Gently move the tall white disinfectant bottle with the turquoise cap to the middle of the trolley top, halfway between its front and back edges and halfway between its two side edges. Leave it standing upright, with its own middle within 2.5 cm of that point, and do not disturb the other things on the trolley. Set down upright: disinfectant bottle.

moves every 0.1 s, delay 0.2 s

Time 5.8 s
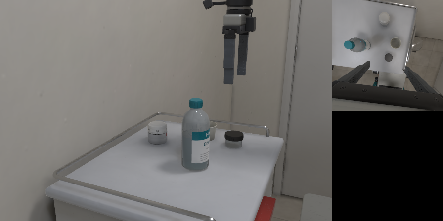C517 R550546473500600500545500589128e632452452

hold
R498501496500498502500
R496503489501495505500
R492504479502491508500
R490506470503488511500
R487507465503486513500
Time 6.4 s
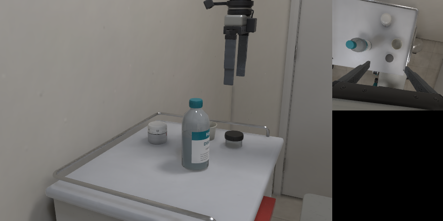C517 R548547470496600501541501591128e634451451

R487508462503485515500
R486508461504485515500
R486508461504485515500
R486507461503484515500
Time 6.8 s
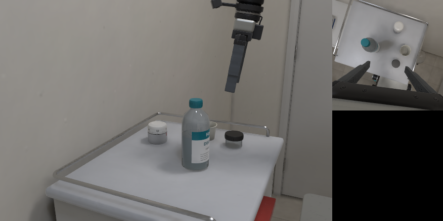C517 R544549458480598503525502597128e640449448

R487507463503485515500
R489506467503487513500
R492505473502490510500
R494503482501493507500
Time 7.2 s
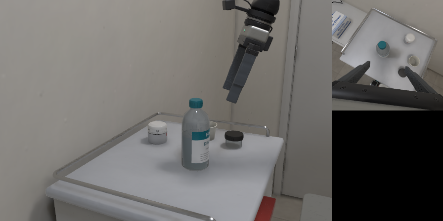C517 R539552446463593502508501600128e645448445

hold
hold
R500500499
hold
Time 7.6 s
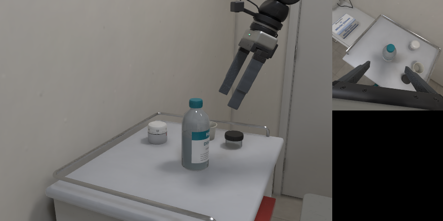C517 R538553441458591501502500600128e646448445

hold
R493510500
R484520501
R474532502
R467539502
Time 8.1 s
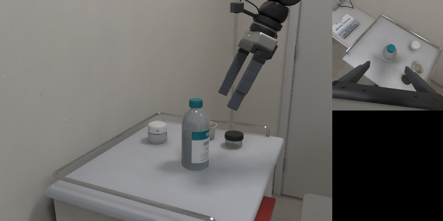C517 R536555441458591501502500600128e643448445

R465543502
R465543501
R469539501
R473534501500500501472
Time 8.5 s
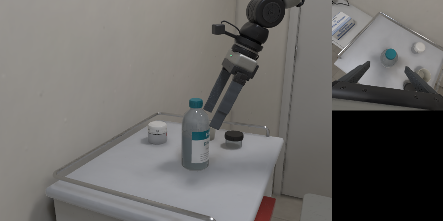C517 R525568442458591501502500600128e627454446

R479526502
R484519502
R491511501
hold
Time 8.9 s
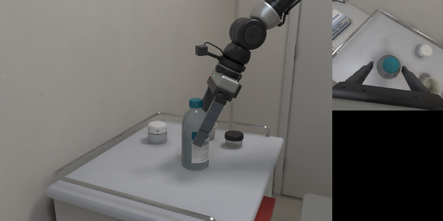C517 R517578442458591501502500600100e617460446

hold
R500500500500500500465
hold
hold
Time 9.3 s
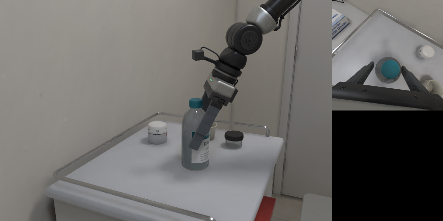C517 R516579442457590501502500600100e615460446

hold
hold
hold
R500499500
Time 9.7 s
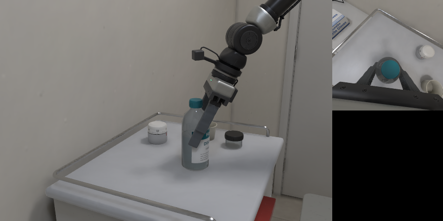C517 R516579442458591501502500600068e615461446

R500494500
R500487500
R499479500
R500476500
